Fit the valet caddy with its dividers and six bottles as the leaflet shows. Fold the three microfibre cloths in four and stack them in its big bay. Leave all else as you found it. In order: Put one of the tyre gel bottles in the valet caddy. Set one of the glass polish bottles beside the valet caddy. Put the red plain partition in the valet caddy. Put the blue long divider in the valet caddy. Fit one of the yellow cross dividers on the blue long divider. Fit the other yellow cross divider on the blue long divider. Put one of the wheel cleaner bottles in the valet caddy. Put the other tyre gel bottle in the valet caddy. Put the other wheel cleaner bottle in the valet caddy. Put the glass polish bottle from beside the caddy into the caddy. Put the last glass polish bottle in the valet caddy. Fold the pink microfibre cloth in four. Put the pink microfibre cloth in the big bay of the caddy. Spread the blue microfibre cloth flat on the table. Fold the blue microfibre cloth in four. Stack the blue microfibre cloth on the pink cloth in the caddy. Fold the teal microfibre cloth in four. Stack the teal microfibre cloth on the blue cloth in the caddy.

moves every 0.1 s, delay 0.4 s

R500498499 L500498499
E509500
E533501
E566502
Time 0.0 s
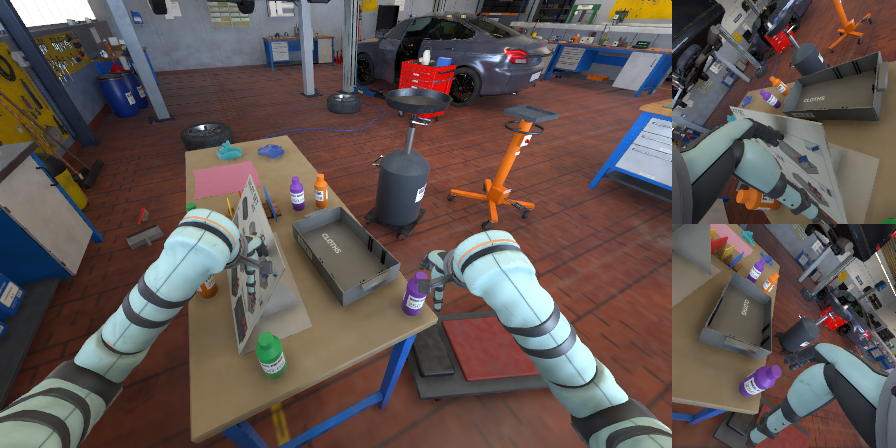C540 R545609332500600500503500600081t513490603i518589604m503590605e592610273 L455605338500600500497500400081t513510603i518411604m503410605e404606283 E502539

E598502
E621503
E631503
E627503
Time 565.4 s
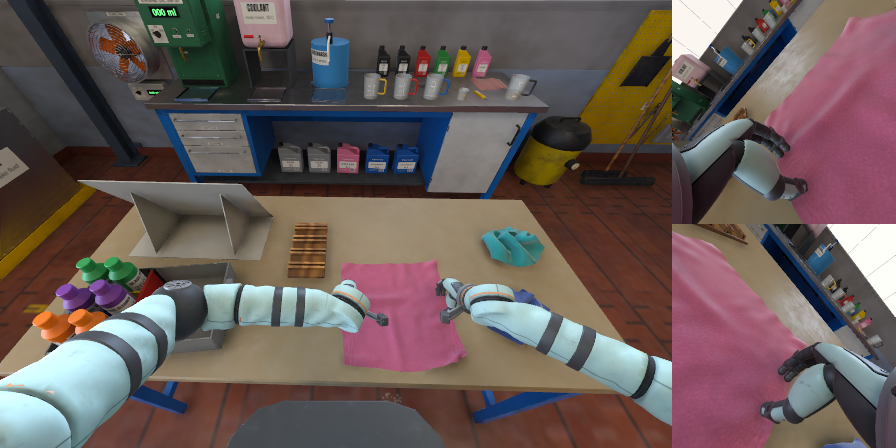C546 R568661332500600500499500600040t513513605i518566605m503566605e616594256 L504661331500600500499500400040t512487604i518435605m504434605e432600297 E500545

L499502499
hold
hold
R499502499 Lt501500500m499500501
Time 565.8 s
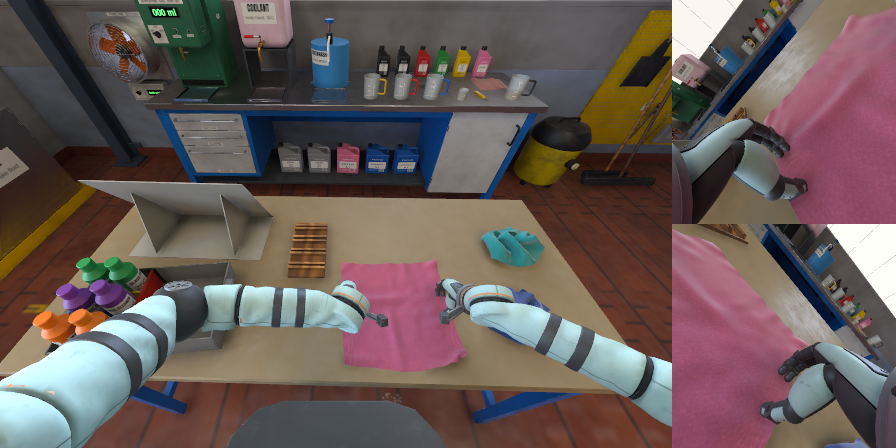C546 R568661332501600500499500600040t513513605i518566605m503566605e616595256 L504661331500600500499500400040t512487604i518435605m504434605e432600297 E500545

Rt500502500 L499501499t501498500i500501500
R499501499t501513498i500493499m500497499 Lt501487498i500507499m500503500
Rt502523495i500486498m500493499 Lt502476494i500515497m500507498
Rt503529491i499482496m500490498 Lt503471491i500519496m500510498
Rt503527489i499482495m500489498 Lt503474490i499518495m500511498
Rt501513495i500489497m500492499 L499500498t501488496i500510497
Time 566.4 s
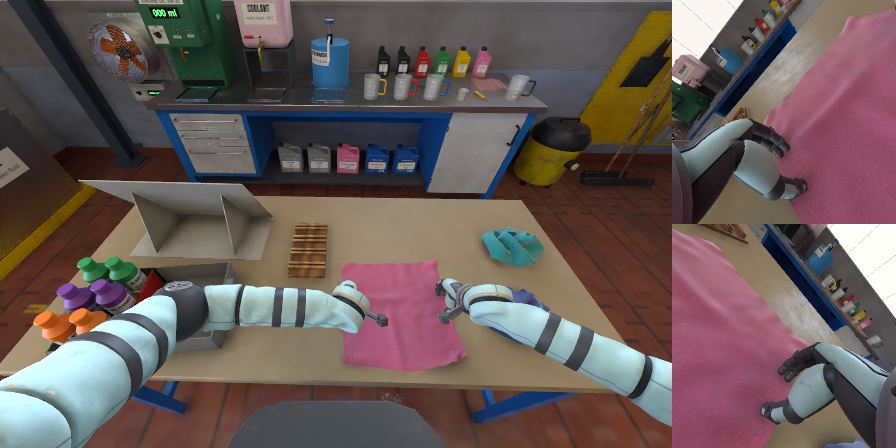C546 R568661333501600500499500600040t513513605i518566605m503566605e616595257 L505661331500600500499500400039t513486604i518435605m503434605e432600297 E500545

Rt499500502i500496500m500497501 L499501498t499499501i500505499m500504500
R499500499t499496503i500498501 Lt499503503i500503500m500502501
Rt498495503i500499500m500500501 Lt498505503i500501501
Rt499495503i500500501 Lt499505502
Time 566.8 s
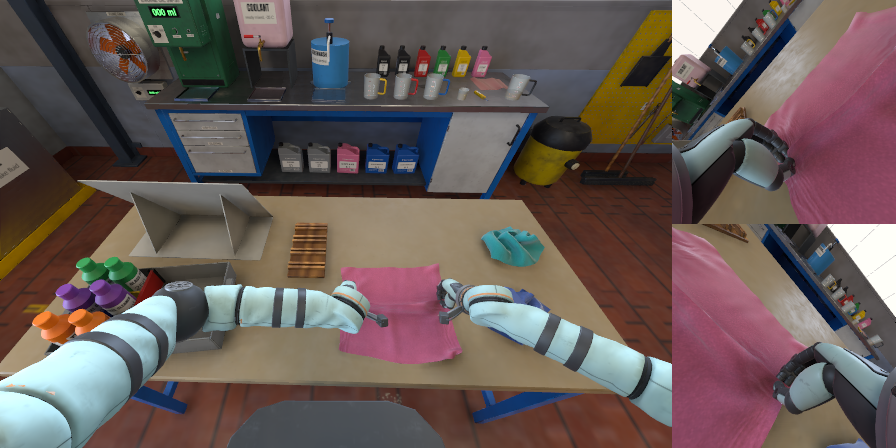C546 R568662332501600500499500600000t515539598i517551602m503554602e616595256 L505662331500600500499500400002t515461598i517449603m503445603e432600297 E500545

Rt499495502i500501501 Lt499505502i500498501m500499501
Rt499492502i500504501m500503501 Lt499507502i500495501m500497501
Rt499489502i500508502m500505502 Lt499510502i500492502m500495502
Rt499488502i500509502m500506502 Lt499511502i500492502
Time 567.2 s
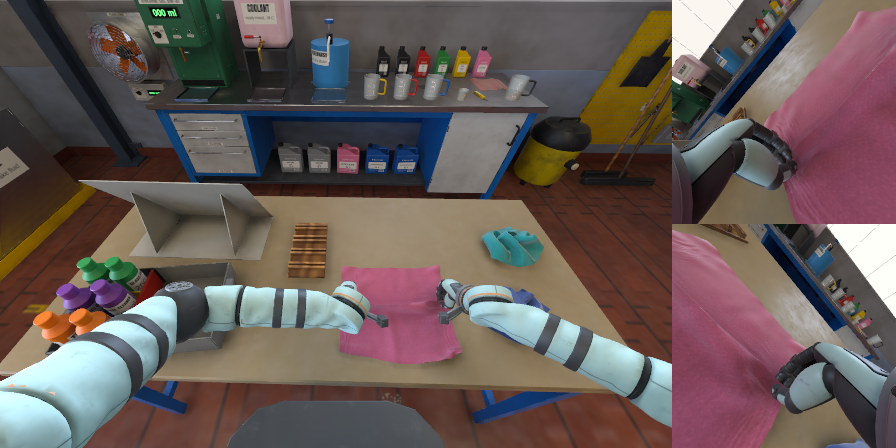C546 R568662332500600500499500600004t514535602i517550603m504552603e616595257 L505662331500600500499500400005t514466602i518451604m503447603e432600297 E500545

R500502499t500488502i501508502 Lt500511502i500492502m500495502
R500502499t500490501i501507501m500505501 Lt500509501i500493501
Rt500492501i501507501 Lt500507501i500494501m500496501
Rt500493501 Lt500506500i500495500m500496501
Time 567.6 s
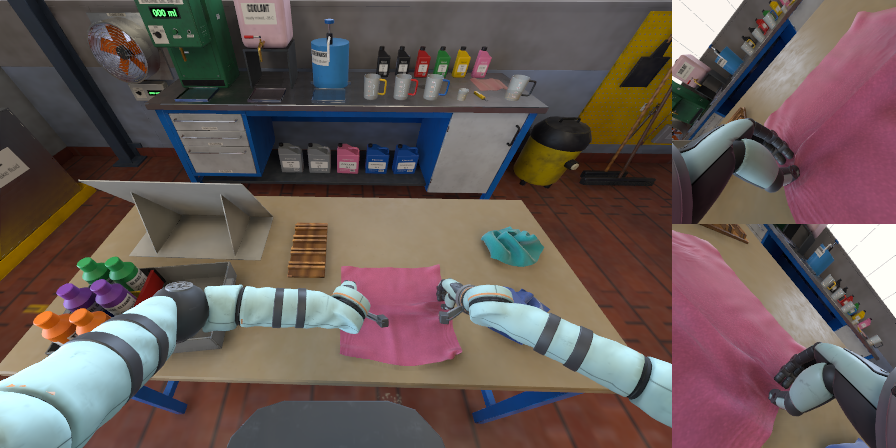C546 R568662333500600500499500600013t513528603i517552604m504554604e616595257 L505662331500600500499500400013t513472603i518447604m503445604e432600297 E500545

R500502500t500504500i500499500m499500500 L498502500t500496500i500501500m500500501
Rt501516496i500491498m500495499 L498501500t501486497i500508498m500504499
R500501500500500500500t503529490i499482494m500491497 Lt502474493i500516496m500508498
Rt504533485i499479492m500489496 L499501500t504467485i499521492m500511496
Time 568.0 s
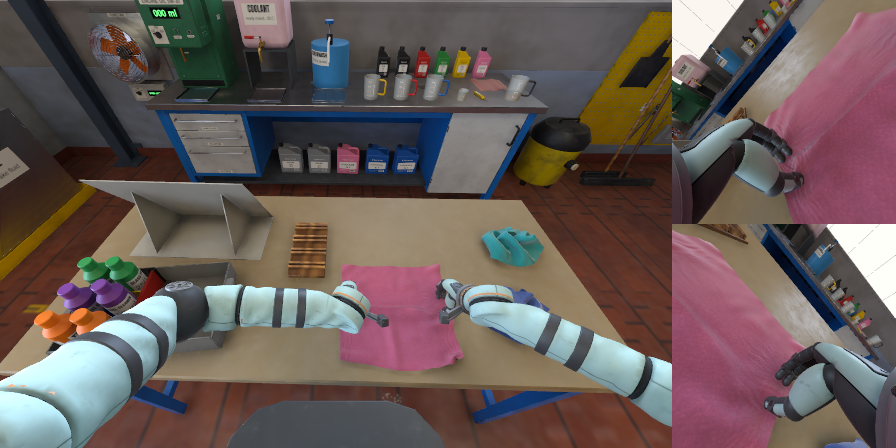C546 R568661333500600500499500600026t512520604i518558605m504559605e616595257 L505661331500600500499500400026t513481604i518442605m503442605e432600297 E500545

R499500499t504525487i499483493m500490497 Lt504473485i499518492m500510496
R499500498t503520489i499485494 L499500498t503481490i499514494m500507498
Rt503517491i500487495m500495499 Lt502485493i500512496m501503500
Rt503514494i503489496m500497499 L499500499t502489496i502509498m501500501
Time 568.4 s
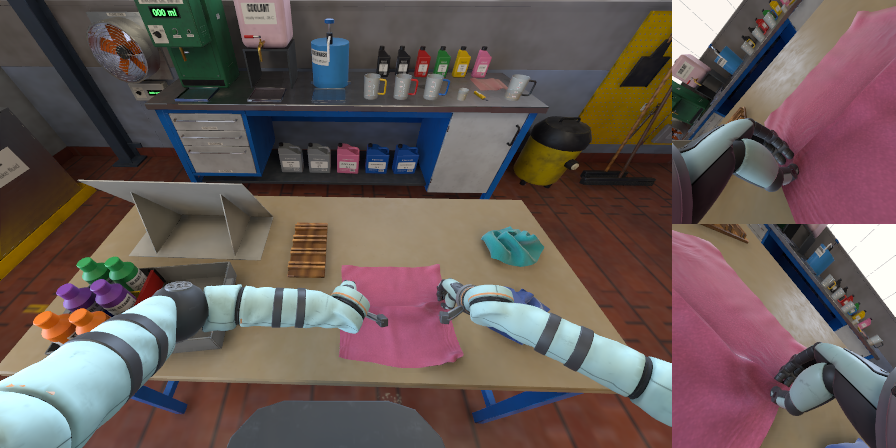C546 R568662332500600500499500600001t514536600i517548602m504552603e616595256 L505662331500600500499500400002t514464601i518452603m503448603e432600297 E500545

Rt503508497i503492498m501499500 Lt502494498i502507499m500499501
R499502500t501504499i501495499m501499500 L499501500t501497499i501505499m500499501
Rt500501501i500497500m500500501 Lt500499500i500503499
Rt500499501i500499500m500501501 Lt500501501i500501500m500498501
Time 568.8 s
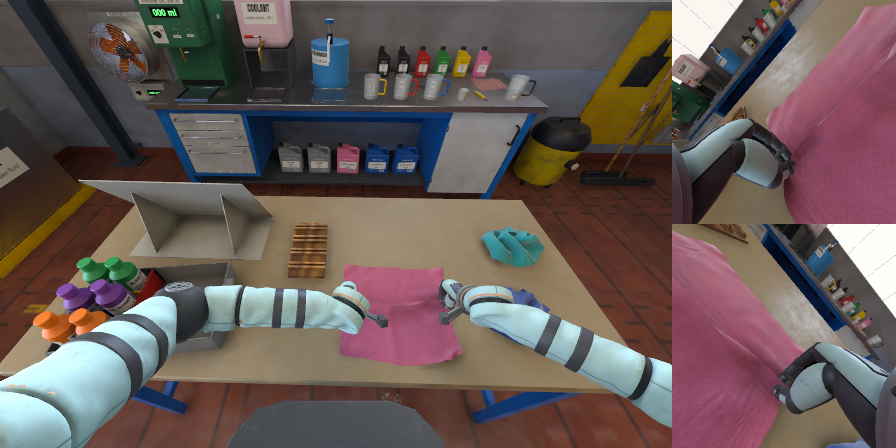C546 R568662332500600500499500600000t512537601i515548603m503549603e616595256 L505662331500600500499500400000t513463601i516451603m504453602e432600297 E500545

R499501499t500503499i500497499m500500501 Lt500501501
Rt500503500i500497500 Lt500504502i500500501m500498502
Rt501511496i500492497m500497499 Lt499506502i500498501
R499502499t503522489i500485493m500493497 Lt500495498i500503499m500501500
R499502499t504525485i499482491m500491496 L499501499t502483493i499511496m500505498
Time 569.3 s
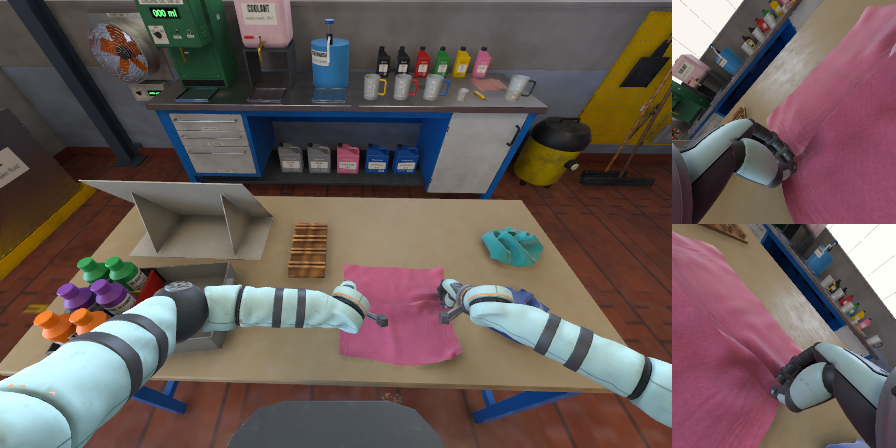C546 R568662333500600500499500600001t513535602i517548604m504549604e616595257 L505662331500600500499500400000t513464602i517452604m504452603e432600297 E500545

Rt502523487i498484493m500492497 Lt503478489i499514494m500507497
Rt503527484i495483492m501492496 Lt504473484i499518491m500508496
Rt504527483i498481490m501492496 Lt505470482i500521489m500508496
R500501499t506528483i501479490m501491496
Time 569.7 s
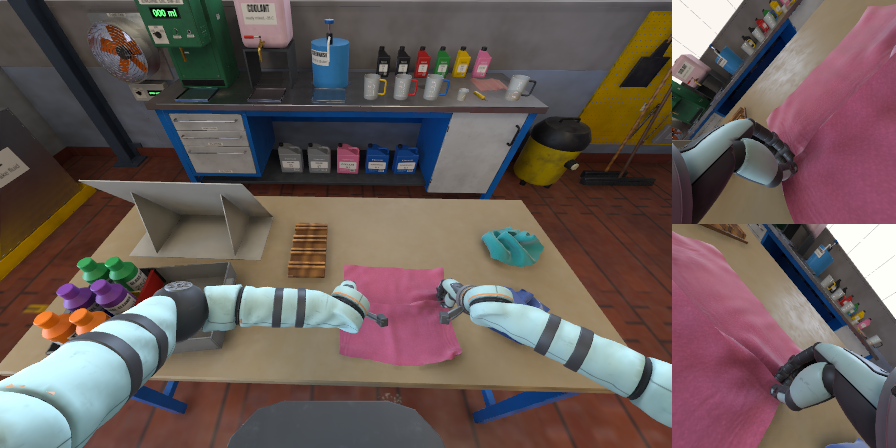C546 R568662333500600500499500600000t515536602i521546603m504548603e616595257 L505662331500600500499500400000t513465602i517453604m504452604e432600297 E500545

Lt504470481
Lt505470481i499522489m501507497
Rt506529482i499479489m501490495 Li499523488
Lt505470481
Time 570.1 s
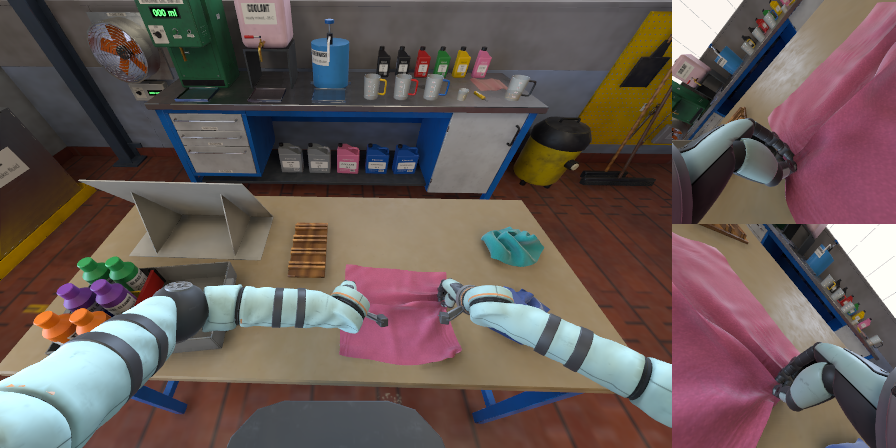C546 R568662333500600500499500600000t512537602i517546604m504547603e616595257 L505662331500600500499500400000t513464603i517452604m503456603e432600297 E500545

hold
Lt504469480i498524488m500502499
hold
hold
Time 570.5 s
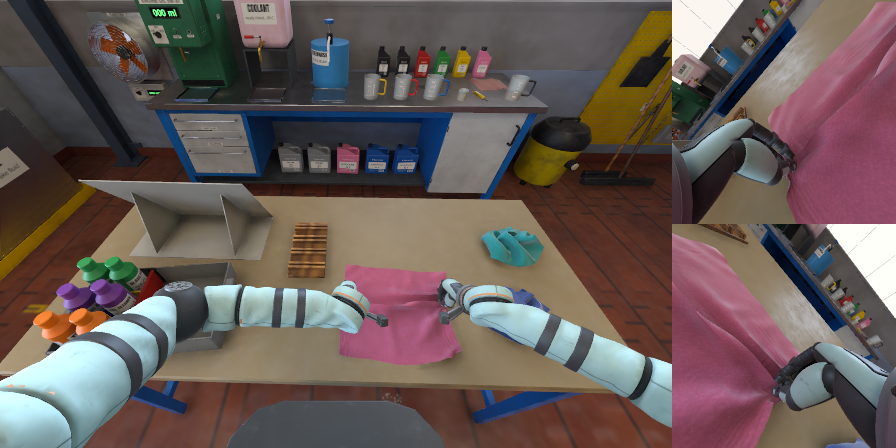C546 R568662333500600500499500600000t512537602i517545604m504546604e616595257 L505662331500600500499500400000t514463603i518452605m504462600e432600297 E500545

Lt505471481
Lt506474483
hold
R499497499 L499497499
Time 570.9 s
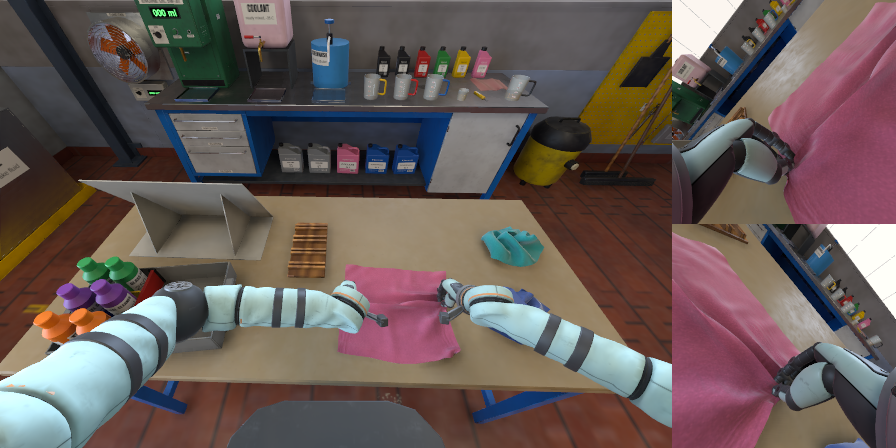C546 R568662333500600500499500600000t512537602i518545604m505546604e616595257 L505662331500600500499500400000t512458601i518453605m503462600e432600297 E500545

R499490499 L499491500500499500500m501503499
R499482500 L500482501500499500500t506473482i497524487
R499476499t506529482 L499476500
R499473499 L499473500500499500500
R499472499m499489495 L499472500m500504498e499491507
R499472501i498479488 L499472501
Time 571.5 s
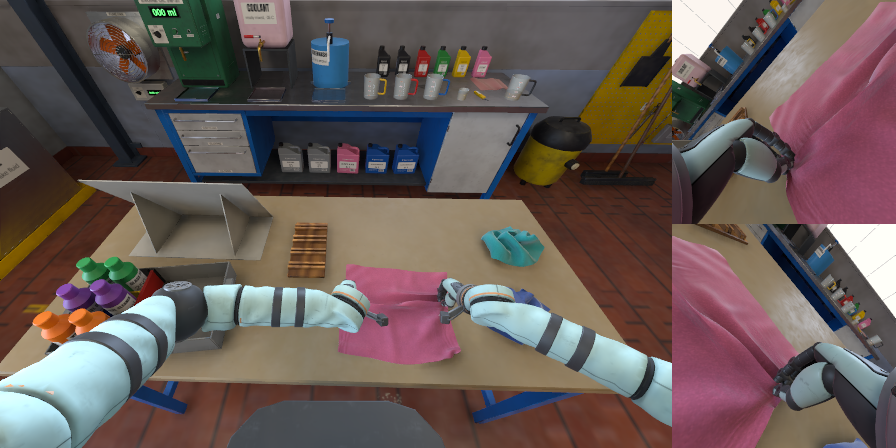C546 R568660332500600500499500600000t512538602i518545604m505546604e617594256 L504660331500600500500500400000t512458601i518453605m503462600e431600297 E500545

R499472502 L499472503
R499472503t506530481i498478488 L499472504
R498472503 L499472504
R498472505 L498472506
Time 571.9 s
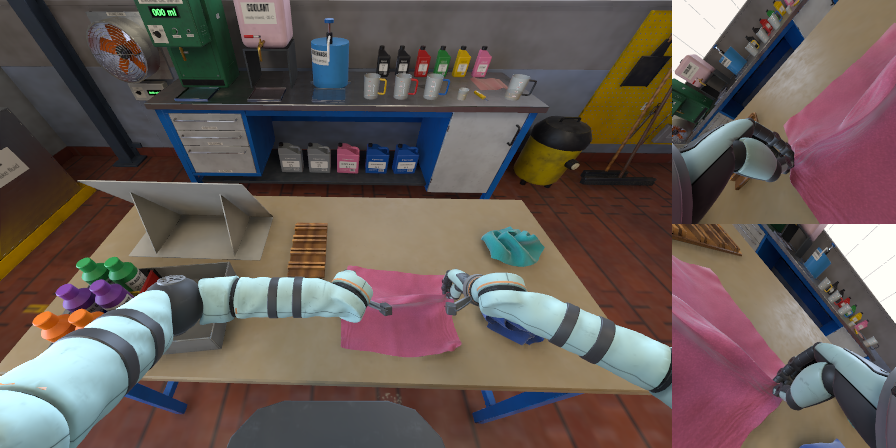C546 R568648332500600500499500600000t511538602i518545604m503546604e620588258 L504647331500600500501500400000t513458602i519453605m504461601e430596300 E500545

R498473508500501501500m502489494 L498474509e501486509
R498476512t507530481 L498476513
R498478516 L498479518
R498482520 L498483521
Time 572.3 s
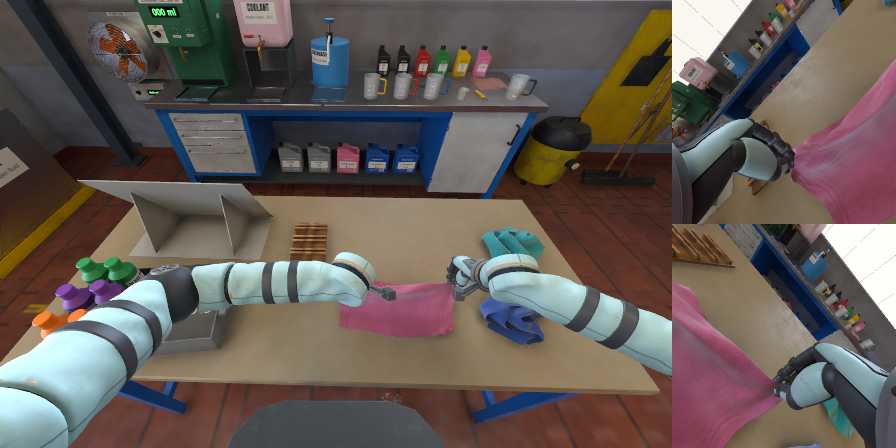C546 R568637333500600500499500600000t511538602i518545604m502545604e622583259 L504637333500600500501500400000t513458602i519453605m504461601e430593301 E500545

R499486523 L499487523500501500500
R499488522500501500500 L499489522
R499490519 L498491520
R499493515 L498493515
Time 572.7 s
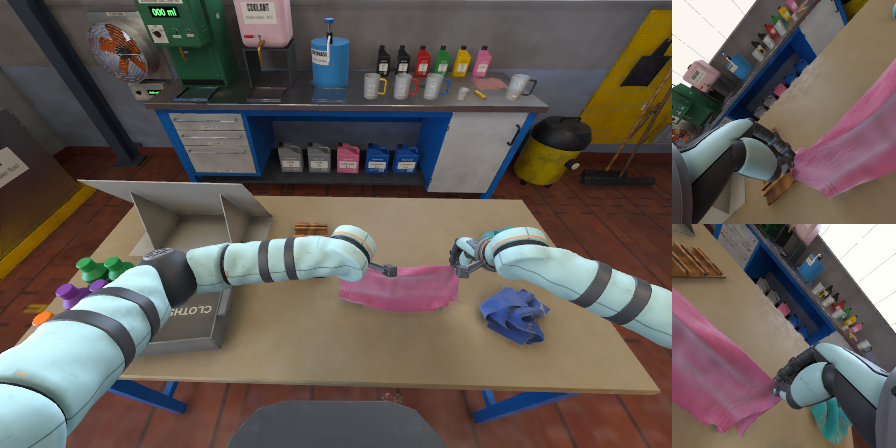C546 R567627339499600500500500600000t512538602i518545604m504546605e622578265 L504627339500600500501500400000t513458602i519453605m504461601e430587305 E500545

R498494511 L499494511
R498495505 L499495506
R499497501
hold
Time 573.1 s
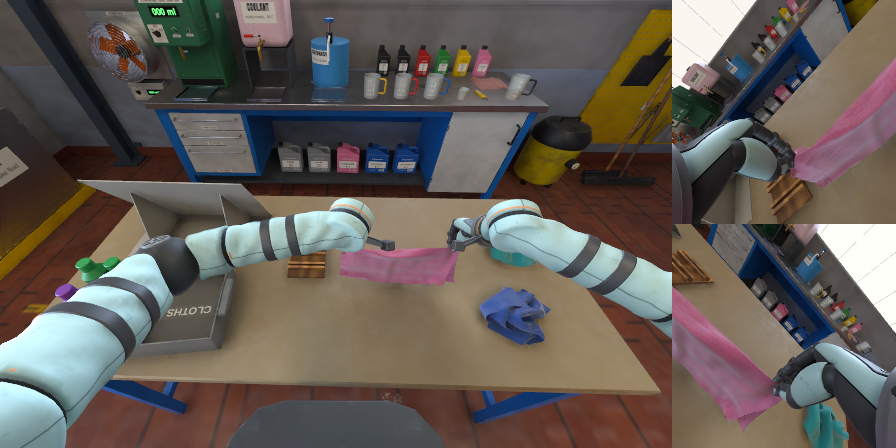C546 R567622349499600499500501600000t512538602i518545604m504546605e619578271 L504622349500600499500499400000t513458602i519453605m504461601e431583307 E500545

hold
hold
hold
hold
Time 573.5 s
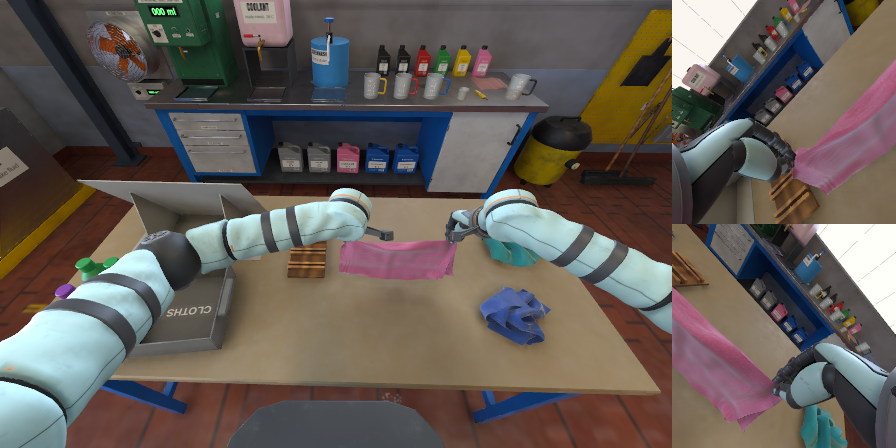C546 R567621352499600499500501600000t512538602i518545604m504546605e617578274 L504621353500600499500499400000t513458602i519453605m504461601e432581308 E500545

hold
hold
R499498498
hold
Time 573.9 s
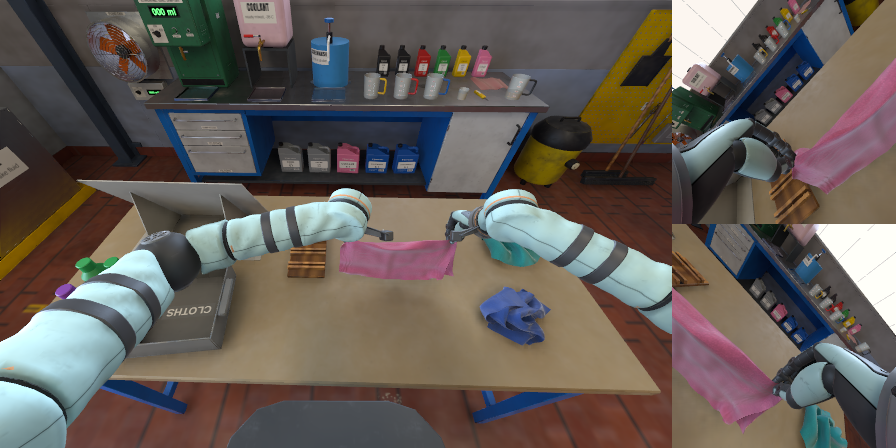C546 R567621352499600500501500600000t512538602i518545604m504546605e617578274 L504621353500600500500500400000t513458602i519453605m504461601e431581308 E500545

hold
hold
hold
hold
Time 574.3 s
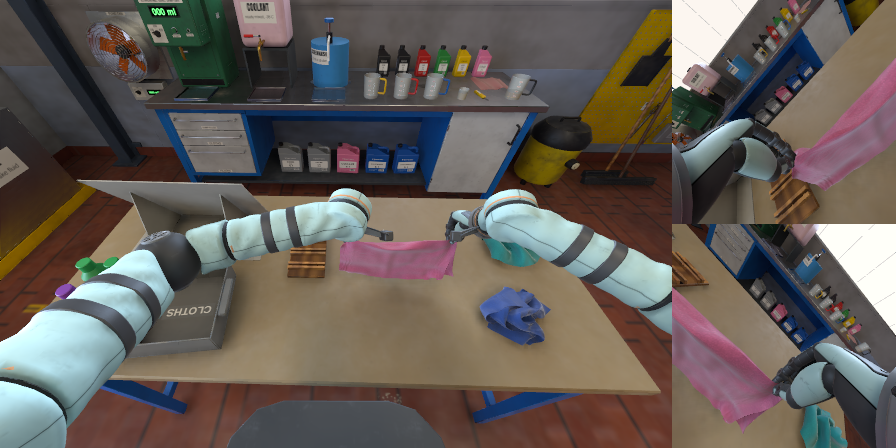C546 R567621352499600500501500600000t512538602i518545604m504546605e617578274 L504621353500600500500500400000t513458602i519453605m504461601e431581308 E500545

hold
hold
hold
R499500508500500499500 L498500509
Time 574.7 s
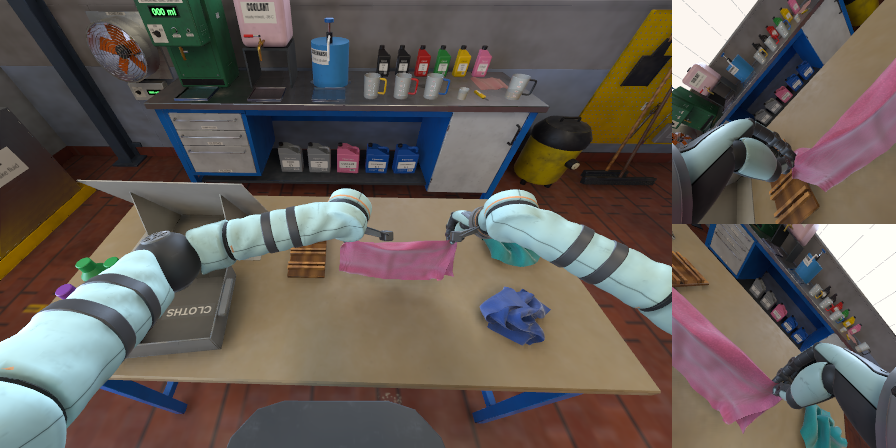C546 R567621352499600500501500600000t512538602i518545604m504546605e617578274 L504621353500600500500500400000t513458602i519453605m504461601e431581308 E500545

R499503518 L498502518501501500500
R499505524 L499505523
R499506521 L499507521
R499508493 L498509493
R498513462502500500500 L498513462e488514493
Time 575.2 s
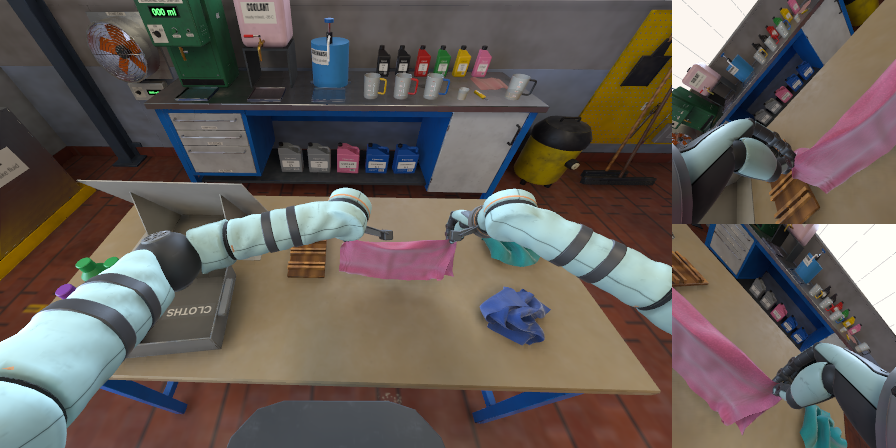C546 R567621355500600499501501600000t512538602i518545604m504546605e615579277 L503621356500600500500500400000t513458602i519453605m504461601e432581308 E500545

R497517448503500500500 L498517448502500500500e486519489
R498521448504500500500 L497521447504500500500e489524486
R498525454505500500500 L497526453505500500500e492526484
R497528459506500500500 L497529459506500500500e495526483
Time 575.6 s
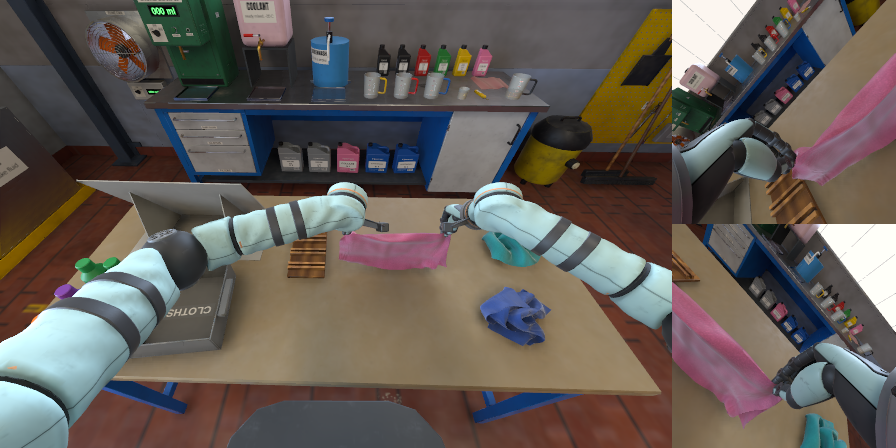C547 R567625359500600499501501600000t512538602i518545605m504546605e614580276 L503625359499600500499500400000t513458602i519453605m504461601e433582306 E500545

R498528464506500500500 L498528464506500500500e497524482
R498526468506500500500 L498526468506500500500e499522483
R498524470507500499500 L498524470506500500500e499520483
R498522472507500499500 L498523471506500500500e500519483
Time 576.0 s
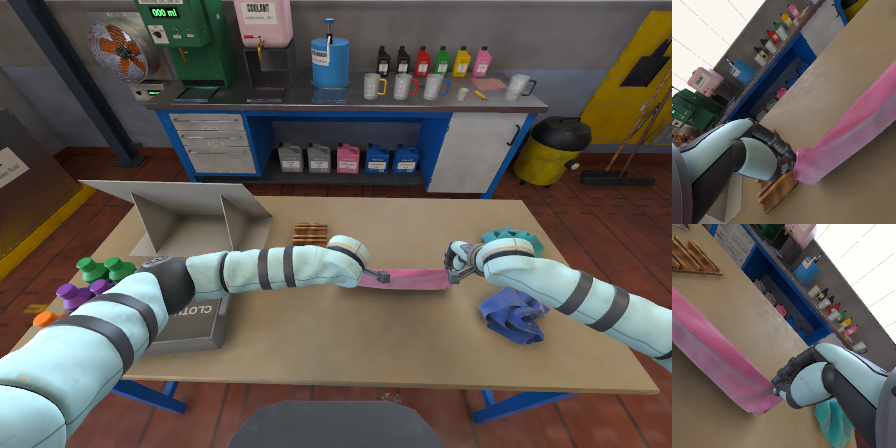C546 R566635339500600506501494600000t512538602i518545605m504546605e620585262 L503635339500600506499506400000t513458602i519453605m504461601e428592302 E500545

R498519474507500500500 L498520473507500500500e501516484
R499518475507500500500e497508473 L498517475507500500500e502515485
R499515478507500500500 L499514478506500500500e503514486
R499512480506500500500 L499512480506500500500e503513486
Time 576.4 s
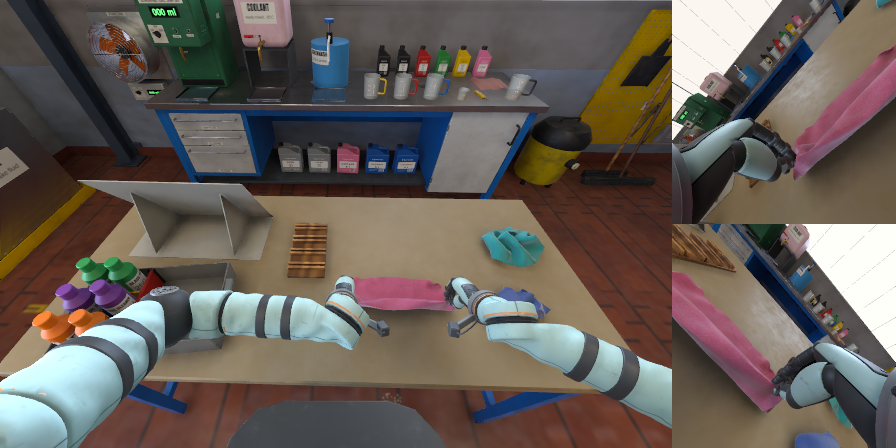C546 R566649323501599517500483599000t512538602i518545605m504546605e620593242 L502649323500599517499517401000t513458602i519453605m504461601e427604292 E500545

R499508482504500499500 L499509481505500500500e502511487
R499505483503500499500 L499506483503500500500e501509489
R499502487 L498503488e500506492
R499500492 L498500492e500503496
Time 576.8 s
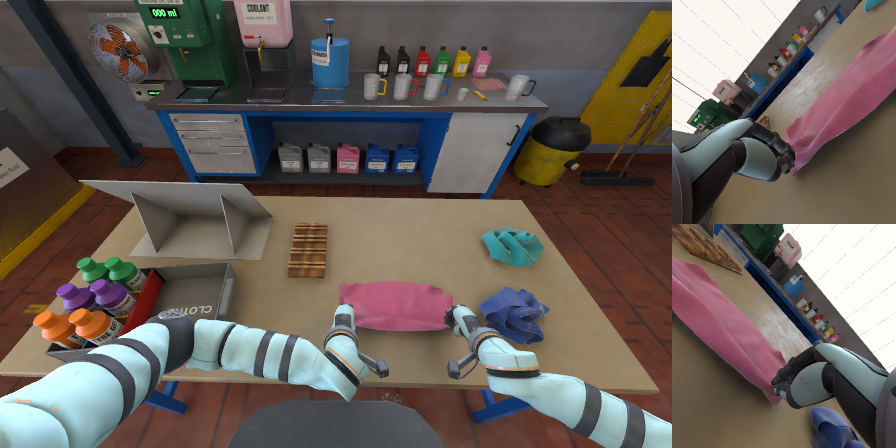C546 R566656314500596526501474596000t511539602i518544605m504547605e619596234 L502656315500597526499526403000t513458602i519453605m504461601e428609288 E500545

hold
R499499499
hold
hold
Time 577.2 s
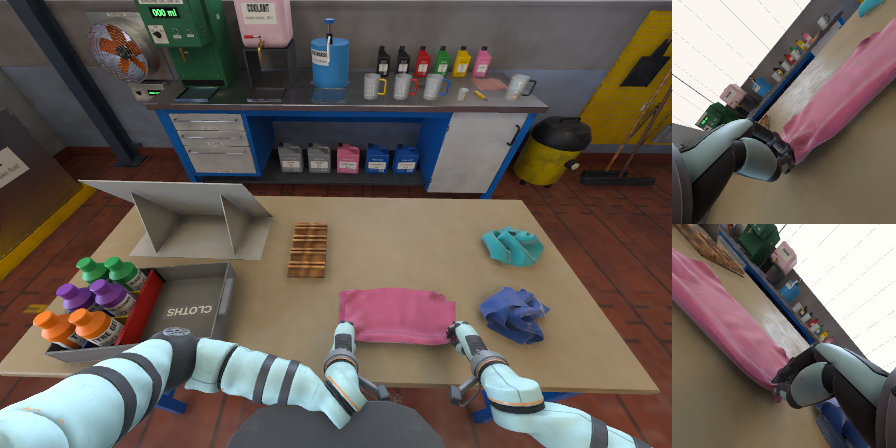C546 R566659307501595531500469595000t511539602i518544605m504547605e618597226 L502659307500595531499531405000t513458602i519453605m504461601e428613283 E500545

hold
L499499498t505474482
R499499498t505522488i498484492m500491495 L500499497t503481489i497519491m500501500
R499499496t502504498i499497498m499499499 L500499497500499499500t501499499i498506497m500493503
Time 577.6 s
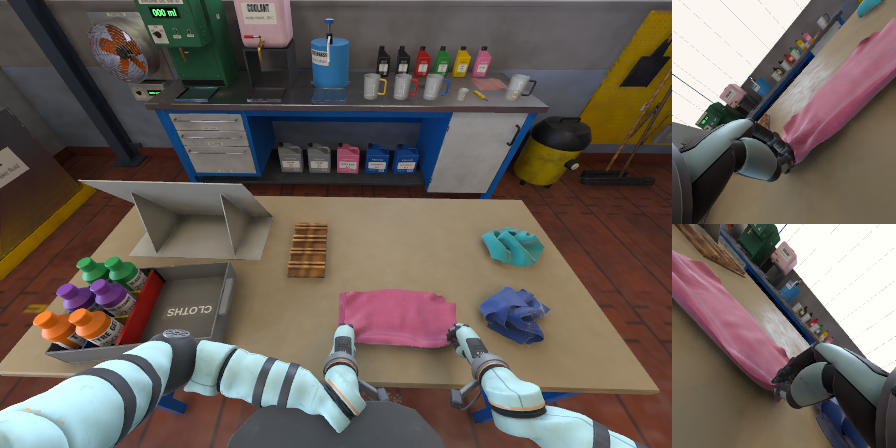C546 R566659306501595531500469595000t511539602i518544605m504547605e618597225 L502659307500595531499531405000t513458602i519453605m504461601e428613282 E500545

R499498496500500501500t501493502i499504500m499502500 L499499497t500510503i498500500m500491504
R499498496t502485502i499510500m500508500 L499498496t500518503i499493500m499488504
R499498496t503488502i499505500m500503500 L500498495t499512503i500497501m499492503
R499498496499500500500t501488501i500508501m500506500 L500498495t500511501i500493500m499491501
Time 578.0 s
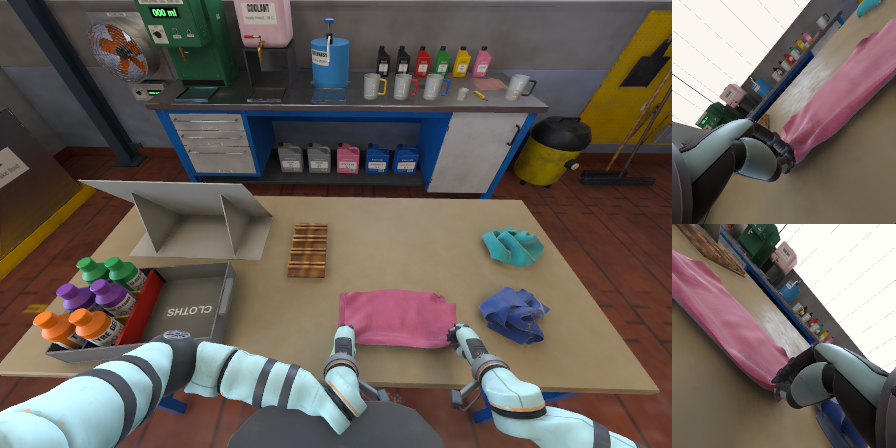C546 R566659306501595531500469595000t511538602i518544605m504547605e618597225 L502659306500595531499531405000t513458602i519453605m504461601e428614282 E500545

R499498496t500496500i500503500m500502500 L499498495499500500500t500503500i500499500m500497500
R498498496499500500500t500493500i500507500m500507500 L499498496t500507500i500493500m500493500
R498498496t500498500i500502500m500503500 L499499496499500500500t500502500i500498500m500498500
R499498496499500500500t500494500i500507500m500507500 L499499496t500507500i500494500m500493500
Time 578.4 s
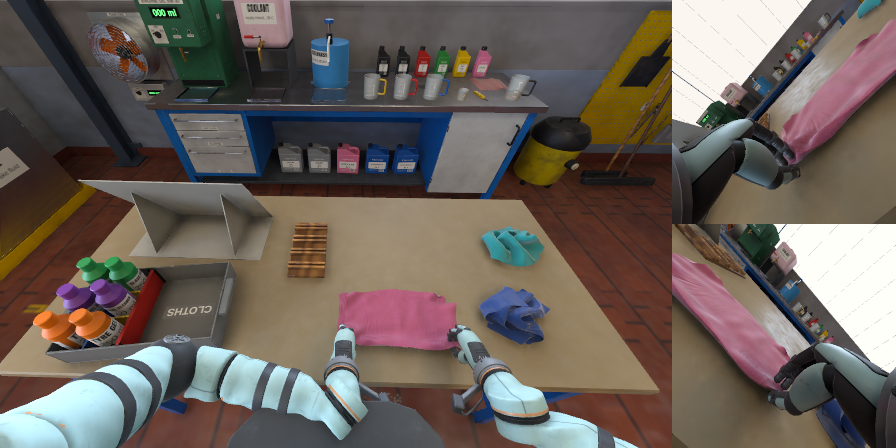C546 R566659304500595531501469595013t513526604i517552605m503552605e618596224 L502659305500595531500531405009t513471605i518449605m503450605e428615281 E500545

R499498497498500500500t500498500i500502500m500503500 L499498497499500499500t500502500i500498500m500498500
R499498497t500493500i500507500m500507500 L499498497t500507500i500493500m500493500
Rt500494500 L499499498499500500500t500508500i500492500m500492500
Lm500493500
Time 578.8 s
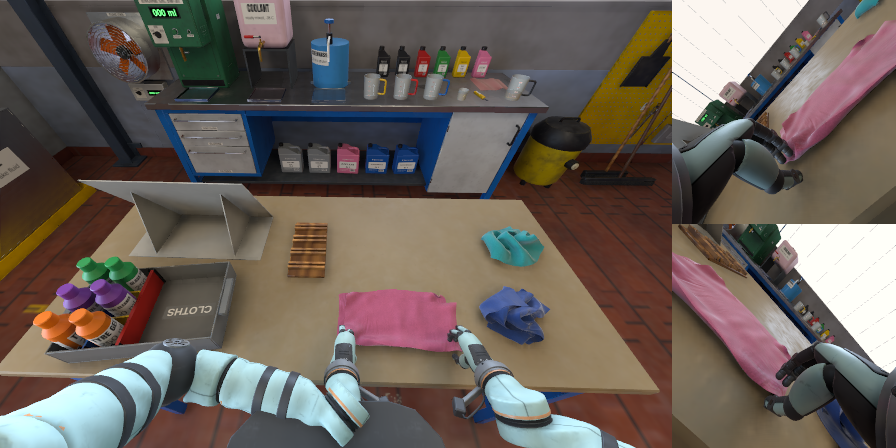C546 R565659302500596529501471596025t513520604i517558605m503558605e618595223 L502659303500596529500529404021t513477605i518444605m503444605e428616279 E500545

Rm500502500
hold
hold
hold
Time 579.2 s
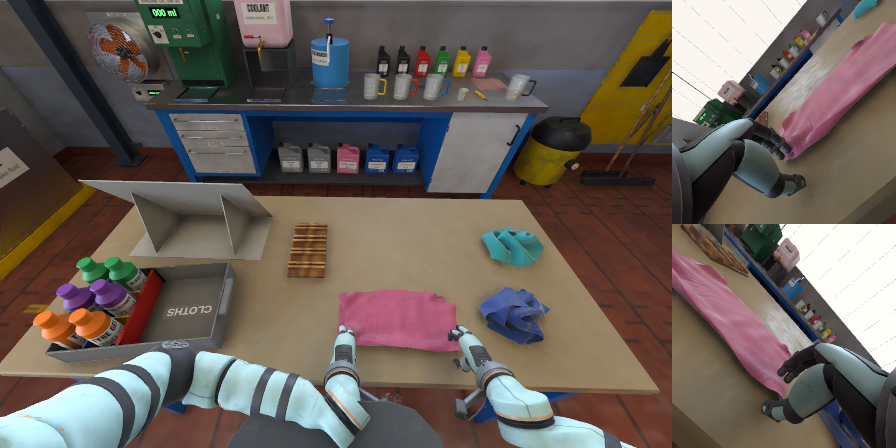C546 R565659302500596528501472596037t513515604i517564605m503564605e619595223 L502659302500596528500528404035t513484605i518437605m503436605e428616279 E500545

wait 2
R499498496498500499500t500498500i500502500m500502500 L499498497498500500500t500502500i500498500m500498500
R499497493497500499500t500497500i500503500m500503500 L498497494497500500500
R499496492496500499500t500495500i500505500m500505500 L498496491496500500500t500505500i500495500m500495500
R499495491494500500500t500498500i500502500m500502500 L499495490494501500500t500502500i500498500m500498500
R499491493493500500500t500495500i500506500m500505500 L499492493493500500500t500506500i500495500m500495500e499500499
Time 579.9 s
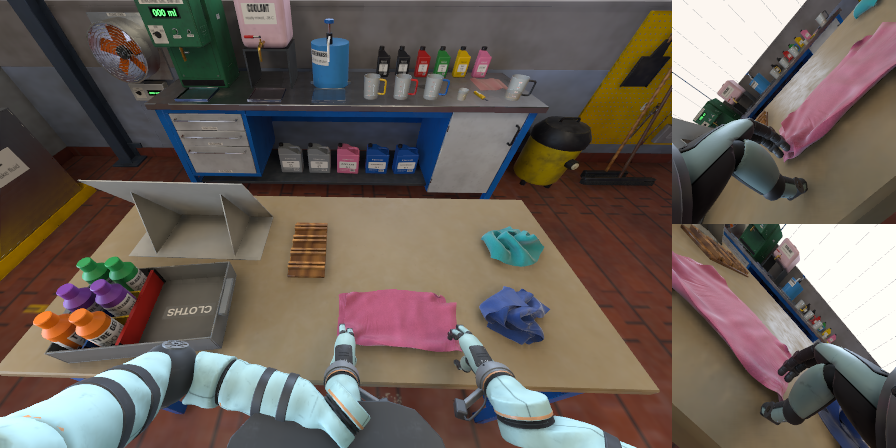C546 R565659301500596526501474596040t513513604i517565605m503566605e619595223 L502659301500596527500527404041t513487605i518434605m503434605e428616278 E500545

R499488496493500500500t500498500i500502500m500502500 L499489496493500500500t500503500i500498500m500498500
R499487498493500500500t500494500i500506500m500505500 L499487498493500500500t500506500i500495500m500495500
R499487499493500500500 L498486499494500500500t500502500i500498500m500498500
R499486501494500500500i500503500 L499486500494500500500t500503500i500497500m500497500
